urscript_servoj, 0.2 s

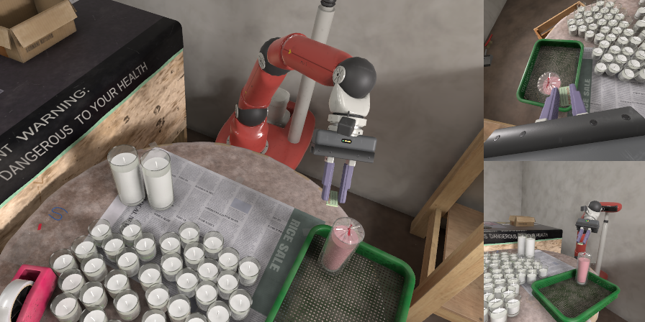R joints -34 22 14 49 -24 72 26, 563 371 193, 63 20 -75, 31 -95 1, 21. Torso joints 178. Camera 1047 357 754, -63 -24 -74, -43 90 7
servoj([-0.5948, 0.3792, 0.2385, 0.8595, -0.4128, 1.2641, 0.4576])
rq_move(207)
set_torso([0.178])

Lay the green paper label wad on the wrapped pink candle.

servoj([-0.6347, 0.4975, 0.2609, 0.6665, -0.4132, 1.3191, 0.3875])
rq_move(254)
